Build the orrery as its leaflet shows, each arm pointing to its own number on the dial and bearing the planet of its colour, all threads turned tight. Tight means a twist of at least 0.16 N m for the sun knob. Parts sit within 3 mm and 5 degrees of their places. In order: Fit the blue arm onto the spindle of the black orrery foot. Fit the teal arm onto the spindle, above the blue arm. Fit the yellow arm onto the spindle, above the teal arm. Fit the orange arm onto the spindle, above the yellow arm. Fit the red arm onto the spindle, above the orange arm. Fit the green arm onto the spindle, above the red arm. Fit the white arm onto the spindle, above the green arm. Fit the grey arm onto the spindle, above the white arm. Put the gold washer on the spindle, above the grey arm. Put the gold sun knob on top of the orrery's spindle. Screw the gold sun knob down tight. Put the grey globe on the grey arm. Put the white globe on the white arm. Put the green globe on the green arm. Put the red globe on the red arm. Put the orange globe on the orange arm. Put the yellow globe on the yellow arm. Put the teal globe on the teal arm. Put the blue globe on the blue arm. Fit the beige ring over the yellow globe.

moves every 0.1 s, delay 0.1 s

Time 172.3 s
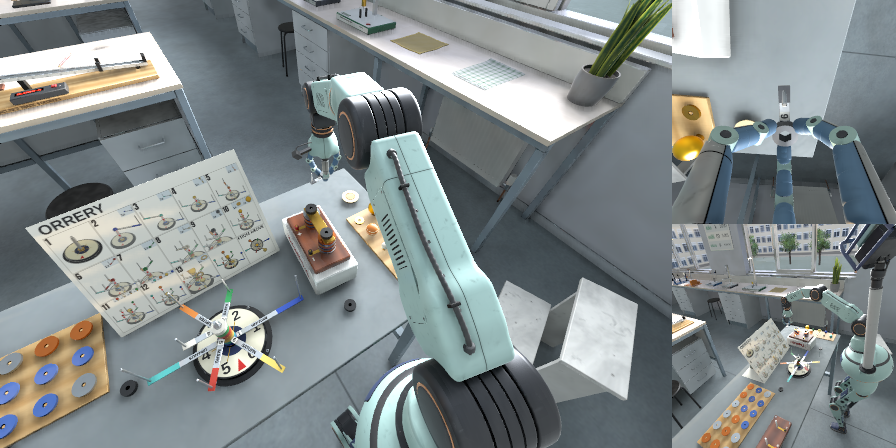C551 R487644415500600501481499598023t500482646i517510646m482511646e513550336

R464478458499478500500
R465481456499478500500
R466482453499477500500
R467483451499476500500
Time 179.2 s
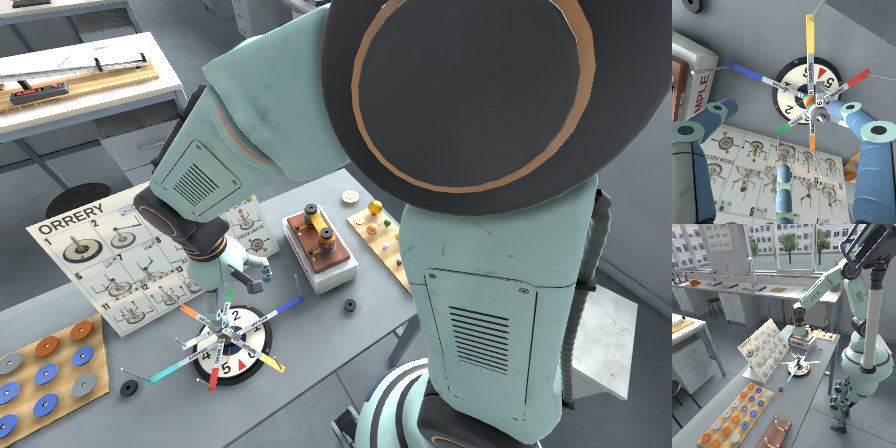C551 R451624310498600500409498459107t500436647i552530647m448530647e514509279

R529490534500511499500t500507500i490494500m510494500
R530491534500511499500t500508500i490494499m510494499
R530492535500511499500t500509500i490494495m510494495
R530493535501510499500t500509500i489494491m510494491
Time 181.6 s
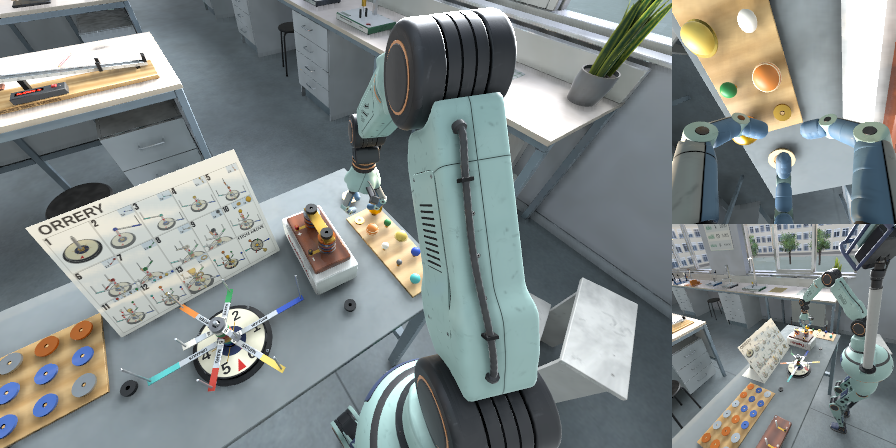C551 R517654387500600499404500527039t500472633i524514632m476513632e527531325

R500517500
R500509500
hold
hold
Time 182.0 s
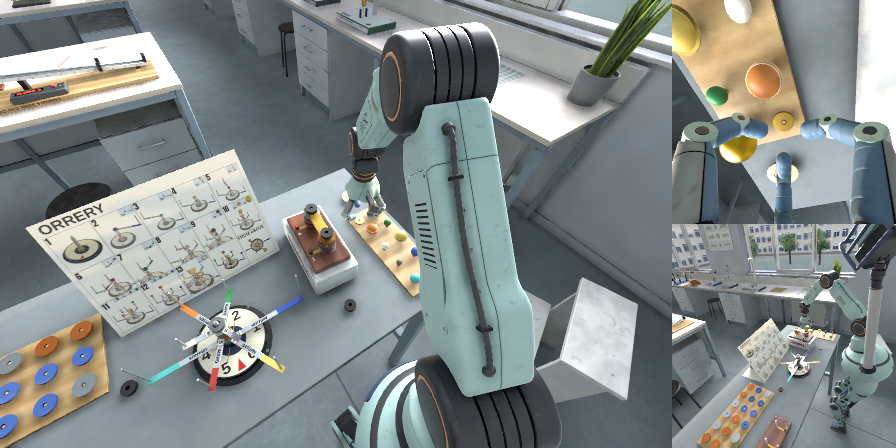C551 R517659387500600500404500527039t500472633i524514632m476513632e526533327

hold
R500508500
R500516500500501500500
R499518500
R499516500
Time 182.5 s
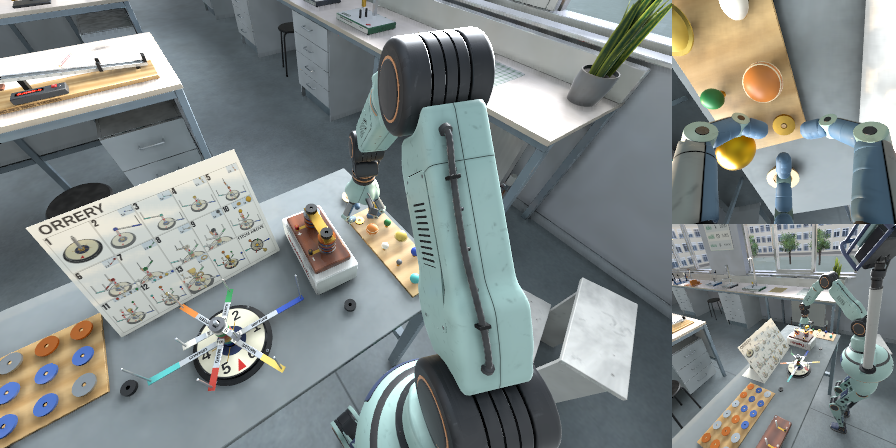C551 R517662387500600500404500528039t500472633i524514632m476513632e526535329

R500513500
R500511500
R500506500
hold
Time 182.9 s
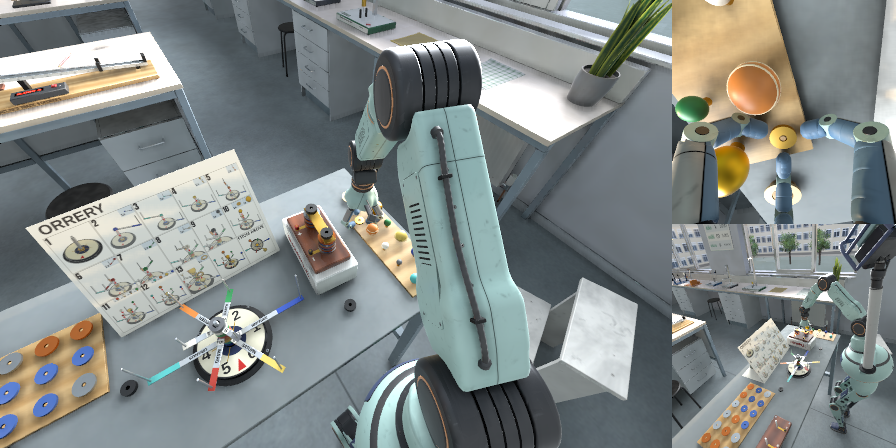C551 R517668388500600500404500528039t500473633i524514632m476513632e525539332

Ri500500501
Rt500505500i496498500m504498500
hold
hold
Rt500503501i497498501m504498501
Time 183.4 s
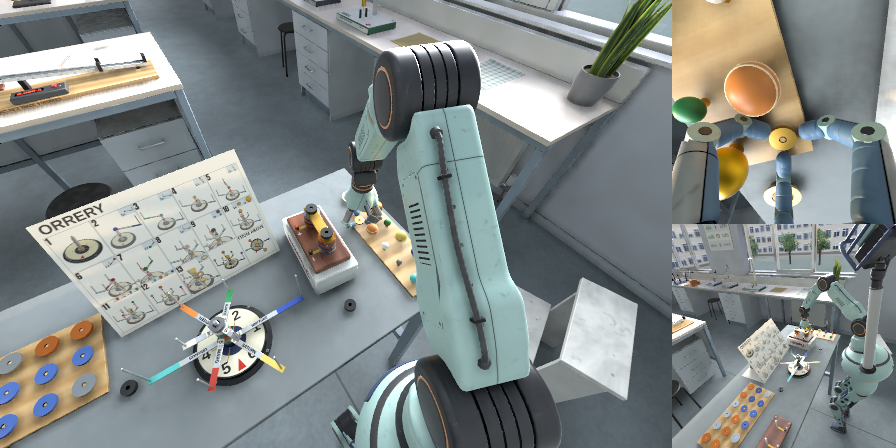C551 R517668387500600500404500528033t500476632i521513632m478512632e525539332

Ri497498501m504498501
Rt500502500i497498500
Ri496497500
Rt500500499i499499499m501499499
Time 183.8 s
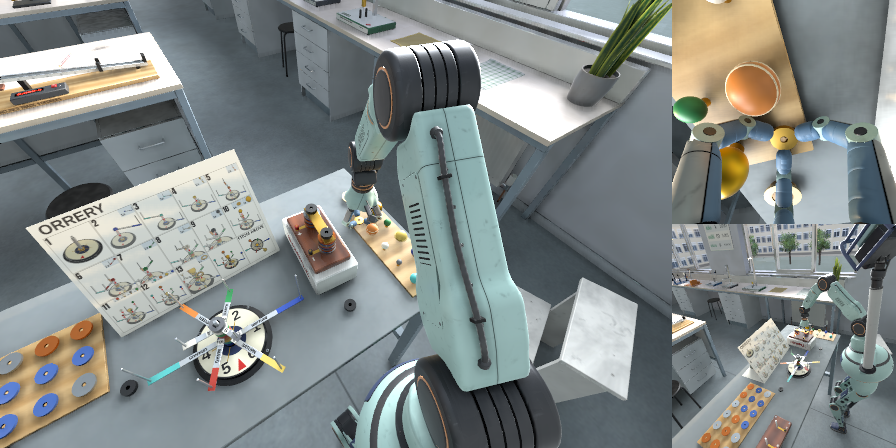C551 R517668388500600500404500528026t500479633i518511632m482510633e525539332

Rt500502499i497498498m504498498
Rt500503498i496498497m505497497
Ri496498498m505498498
R500497500t500502499
R500492499m504498498
R500487499
R500484500
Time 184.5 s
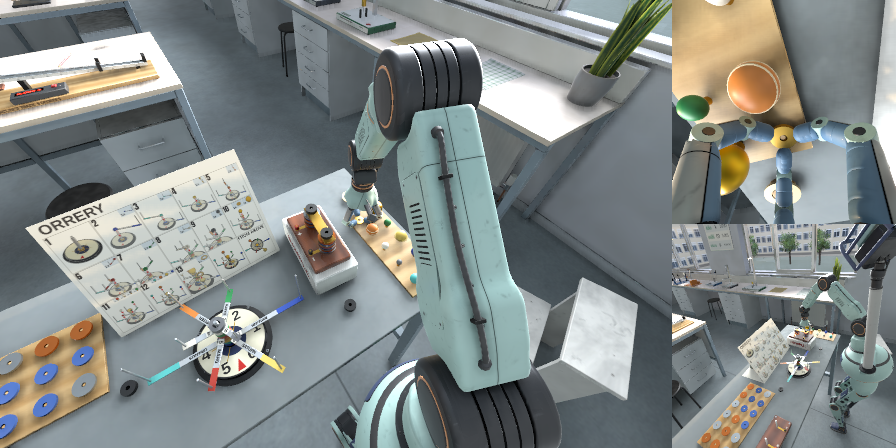C551 R517667387500600500404500528024t500479632i517510632m483510632e526538331

R501482500
R501483500
R500490500
R500497500
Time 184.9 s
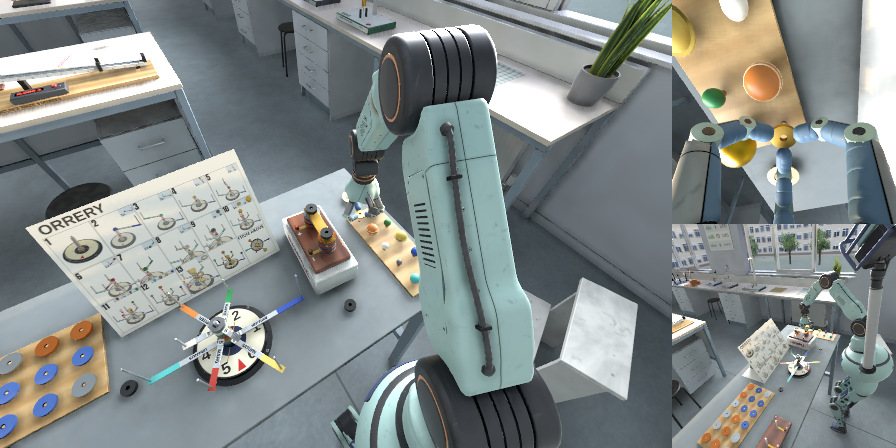C551 R517660387500600500404500528024t500479632i517510632m483510632e526534327

hold
hold
R499488500
R498475498
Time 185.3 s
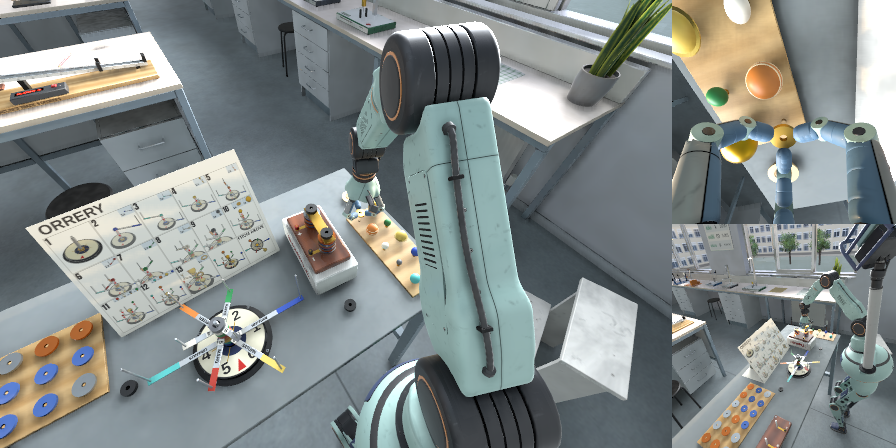C551 R517658387500600500404500528024t500479632i517510632m483510632e526533327

R493463491
R488455485
R480453477
R474457470499499500500
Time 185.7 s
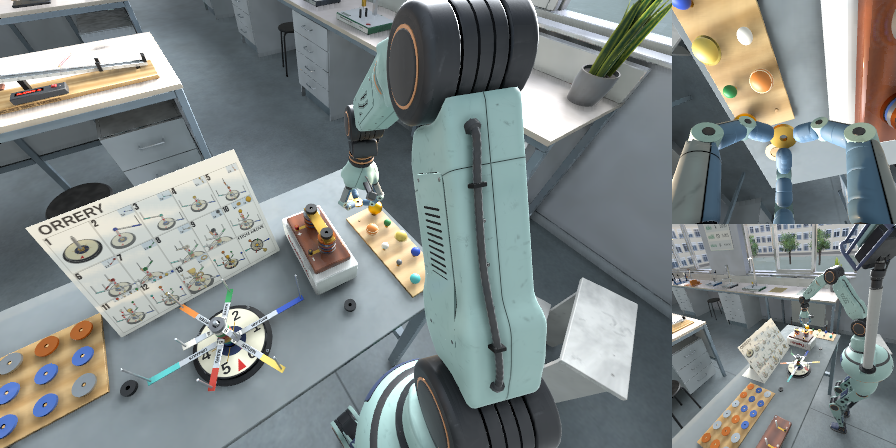C551 R513641383500600500404500528024t500479632i517510632m483510632e526525318

R469463464499498500500
R466470460500498500500m503497498
R464476458500497500500
R462479456499497500500
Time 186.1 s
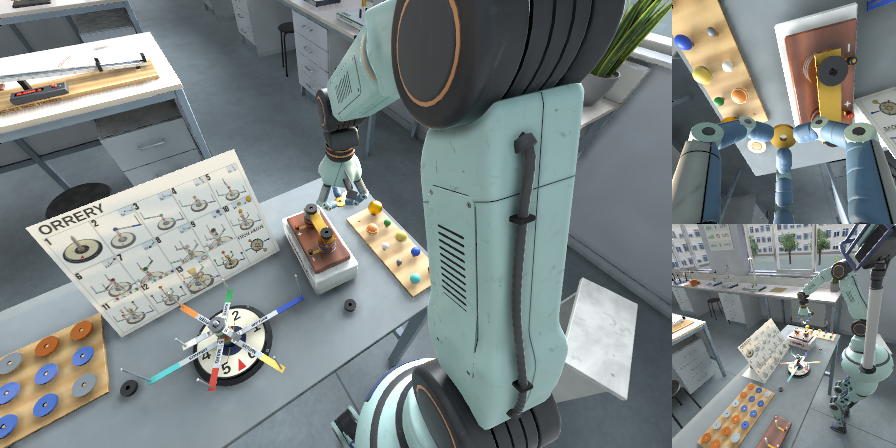C551 R497624364500600501403500525024t500479632i517510632m483509632e524512297

R462484456499496500500
R461487456499495500500
R461491455499495501500
R459494454499494501500
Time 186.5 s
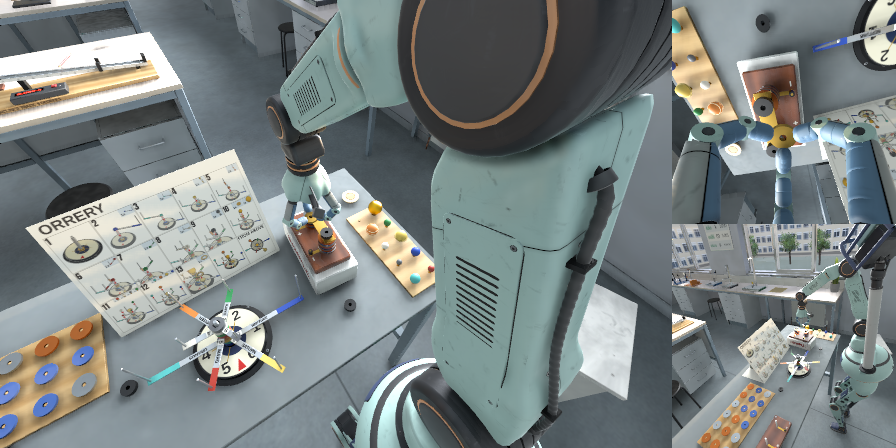C551 R482619347501600501402500520024t500479632i517510632m483509632e524509288

R460496454499494501500
R460499454499494500500
R460501455499493500500
R459504455499493501500
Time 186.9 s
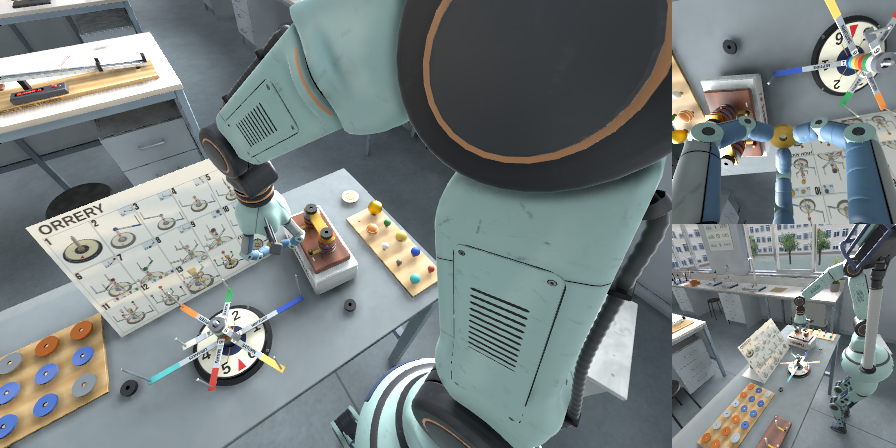C551 R465617327501600501401501510024t500479632i517510632m483509632e522507281

R459507455499494501500
R459510454499494501500
R462513457499494501500
R468517463499495501500i498498499m503497498
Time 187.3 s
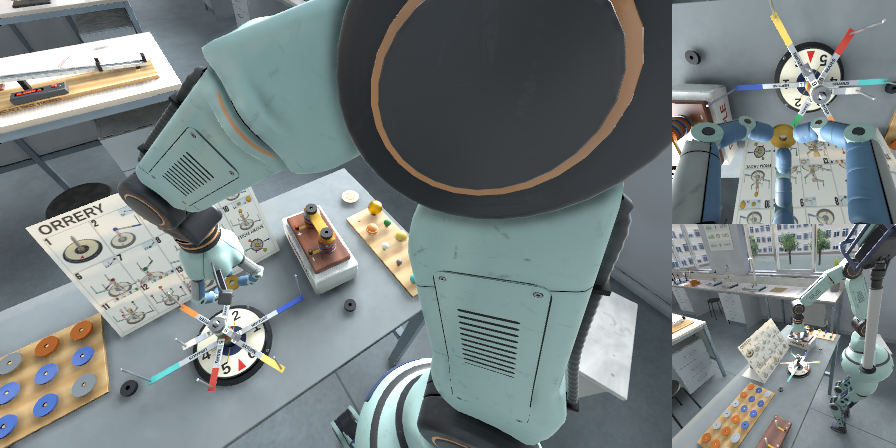C551 R448620307501600501400501501024t500479632i517510632m483509632e515508278

R478519475499497501500
R486518485
R494511494
hold
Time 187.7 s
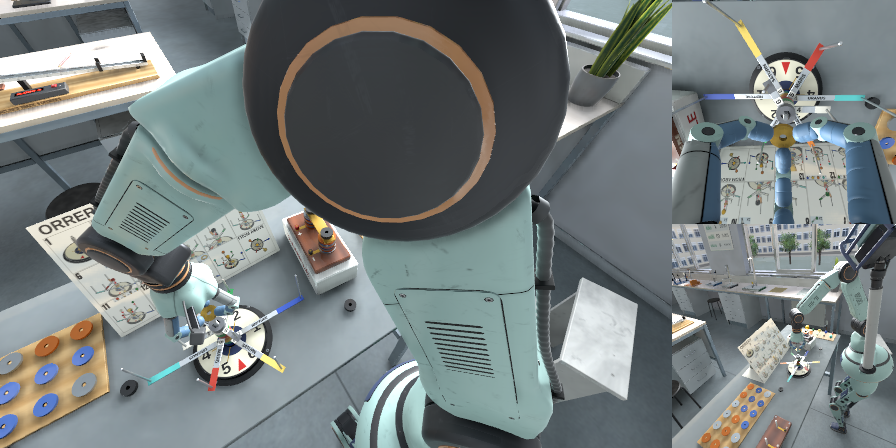C551 R439628297500600501400500497024t500479632i517509632m483509632e506511278

R500500500
hold
hold
hold
R500508499
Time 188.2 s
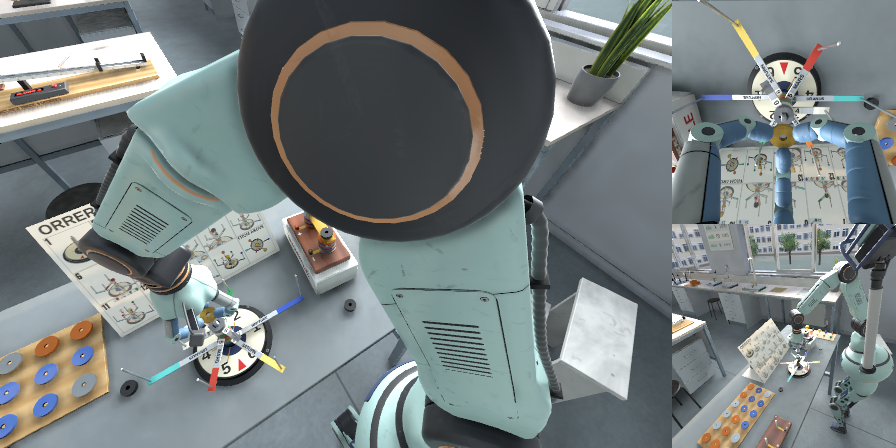C551 R439628297500600500400500497024t500479632i517509632m483509632e506512278

R500516499500500499500
R499518500
R499515500
R500511500
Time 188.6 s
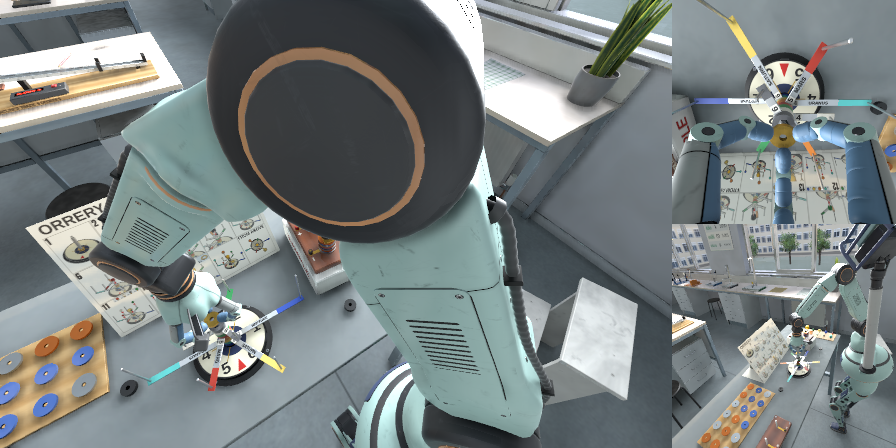C551 R439634297501600500400501497024t500479632i517509632m483509632e502514279

R501509500
R500507500
R500507499
R500505499
